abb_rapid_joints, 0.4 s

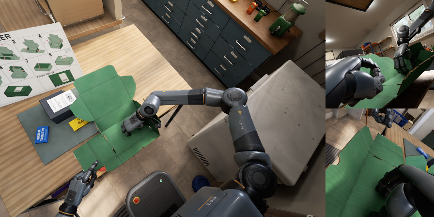R joints 71 56 -91 89 -66 41 131, 499 -52 822, -6 -10 -99, 16 98 -10, 41, tips 16 19 123, 26 77 125, 6 74 125, -15 75 121. L joints -27 38 6 121 116 -46 -61, 416 203 836, 30 -69 -66, -63 38 -68, 0, tips 35 -77 94, 30 -110 120, 6 -40 64, -13 -38 59. Torso joints 625. Base. Camera 310 90 1645, 23 -38 -89, -57 -80 20
T_ROB_R: MoveAbsJ [70.9,55.7,-91.1,89.0,-65.7,41.2,131.3], vmax, fine, tool0;
T_ROB_R: g_MoveTo 40.6;
T_ROB_R: Set_thumb [16.4,18.6,123.2];
T_ROB_R: Set_index [26.3,77.1,124.9];
T_ROB_R: Set_middle [5.6,74.3,124.5];
T_ROB_R: Set_ring [-15.1,75.3,121.0];
T_ROB_L: MoveAbsJ [-27.3,37.9,5.6,121.4,116.0,-45.7,-61.3], vmax, fine, tool0;
T_ROB_L: g_MoveTo 0.0;
T_ROB_L: Set_thumb [35.3,-77.1,94.5];
T_ROB_L: Set_index [29.5,-110.0,120.2];
T_ROB_L: Set_middle [5.6,-40.1,64.3];
T_ROB_L: Set_ring [-13.0,-37.7,59.4];
Set_torso [625.2];
Set_base [0.0,0.0,0.0];

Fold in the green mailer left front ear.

T_ROB_R: MoveAbsJ [70.7,54.2,-91.9,87.1,-65.9,41.9,131.2], vmax, fine, tool0;
T_ROB_R: g_MoveTo 49.0;
T_ROB_R: Set_thumb [16.3,18.5,123.2];
T_ROB_R: Set_index [26.3,80.2,125.0];
T_ROB_R: Set_middle [5.6,87.1,127.5];
T_ROB_R: Set_ring [-15.4,75.4,121.1];
T_ROB_L: MoveAbsJ [-35.0,24.8,5.7,118.4,116.6,-54.1,-93.0], vmax, fine, tool0;
T_ROB_L: Set_thumb [35.0,-77.7,95.0];
T_ROB_L: Set_index [29.6,-109.3,120.6];
T_ROB_L: Set_middle [5.6,-40.1,64.2];
T_ROB_L: Set_ring [-12.8,-37.7,59.3];
